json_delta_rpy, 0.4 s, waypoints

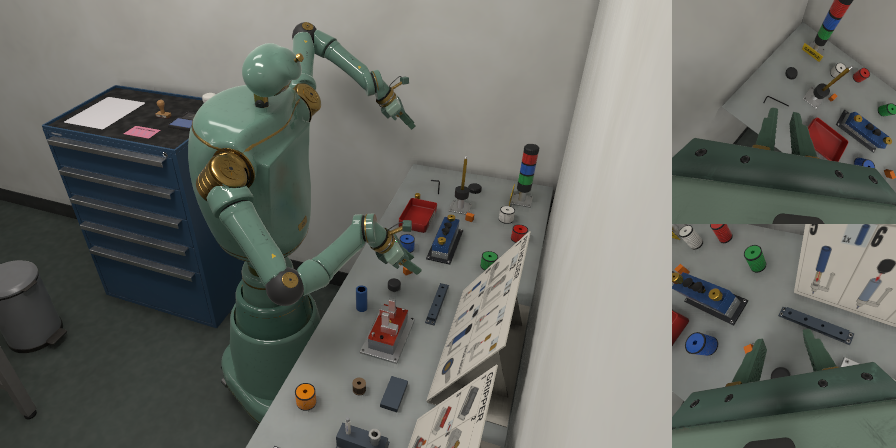R 507 -27 118, 55 38 -74, 58 -82 1, 52. L 344 526 277, 60 26 -76, 41 -91 1, 19. Base. Camera 785 -1232 1157, -32 74 -59, 93 37 -4

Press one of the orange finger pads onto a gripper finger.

{"right": {"position": {"x": -27.0, "y": 80.0, "z": -32.1}, "rotation": {"roll": 0.1, "pitch": -0.2, "yaw": 11.4}}, "left": {"position": {"x": 0.0, "y": -0.2, "z": 0.0}}, "base": {"forward": 0.2, "left": -0.3, "turn_left": 0.0}}
